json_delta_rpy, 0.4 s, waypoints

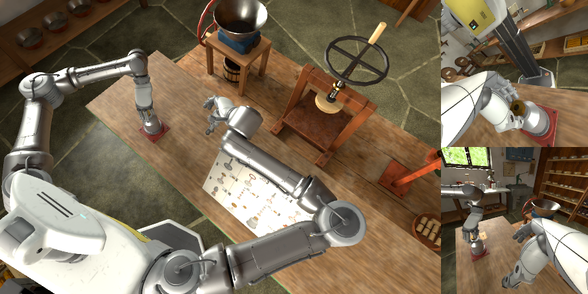R 564 -50 342, -21 45 -87, 90 43 0, 85, tips 10 0 134, 26 102 136, 7 101 135, -11 44 71. L 565 257 156, 0 1 -100, 84 54 0, 40, tips 14 -23 134, 26 -78 135, 6 -79 136, -11 -43 71. Base. Camera 155 -298 1155, 37 18 -91, 44 -90 0

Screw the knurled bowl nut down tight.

{"right": {"position": {"x": -0.7, "y": 1.1, "z": 0.4}, "grip": 0.83, "thumb": {"thumb_x": -0.5, "thumb_y": 0.1, "thumb_z": -0.1}, "index": {"index_x": 0.1, "index_y": 0.6, "index_z": -0.2}, "middle": {"middle_x": 0.0, "middle_y": 0.2, "middle_z": 0.0}, "ring": {"ring_x": -0.5, "ring_y": -0.2, "ring_z": -0.6}}, "left": {"position": {"x": -0.3, "y": 1.1, "z": -0.3}, "rotation": {"roll": -0.4, "pitch": -0.4, "yaw": 48.8}, "grip": 0.39, "thumb": {"thumb_x": -0.1, "thumb_y": -0.2, "thumb_z": 0.0}, "index": {"index_x": 0.0, "index_y": -0.1, "index_z": 0.0}, "middle": {"middle_x": 0.0, "middle_y": -0.9, "middle_z": 0.0}, "ring": {"ring_x": 0.0, "ring_y": -0.4, "ring_z": 0.0}}}
